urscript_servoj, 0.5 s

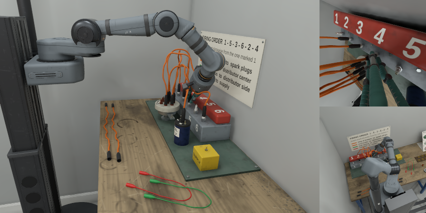R joints 34 -17 74 59 23 78 -121, 662 -30 144, 5 66 -75, 84 -44 -33, 20. Torso joints 937. Base. Camera 174 -991 515, 30 88 -37, 95 -31 3
servoj([0.5853, -0.2889, 1.2979, 1.0322, 0.4029, 1.3617, -2.1135])
rq_move(215)
set_torso([0.937])
set_base([0.000, 0.000, 0.0000])

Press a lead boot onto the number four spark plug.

servoj([0.5870, -0.2870, 1.3048, 1.0265, 0.4042, 1.3645, -2.1219])
rq_move(184)
set_base([0.000, 0.000, -0.0002])
